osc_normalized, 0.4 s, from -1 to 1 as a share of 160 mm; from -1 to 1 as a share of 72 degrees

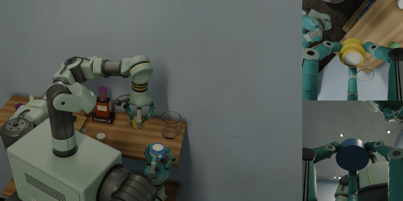R 374 -101 158, 0 0 100, -71 71 0, 52, tips 0 -34 146, 29 17 146, -30 18 146. L 450 30 197, 0 0 -100, -4 100 0, 47, tips 0 31 146, 26 -15 146, -28 -16 146. Base. Camera -537 -597 1165, 69 40 -60, 53 -85 3

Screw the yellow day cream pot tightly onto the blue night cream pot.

[0.000, -0.005, 0.000, 0.000, 0.000, 0.000, 0.47, 0.000, 0.000, 0.000, 0.000, 0.000, 0.000, -0.007, -0.010, 0.000, -0.297, -0.522, 0.210, -0.003, 0.002, 0.125, 0.55, 0.000, 0.000, 0.000, 0.000, 0.000, 0.000, 0.000, 0.000, 0.000, 0.000, 0.000, 0.000]
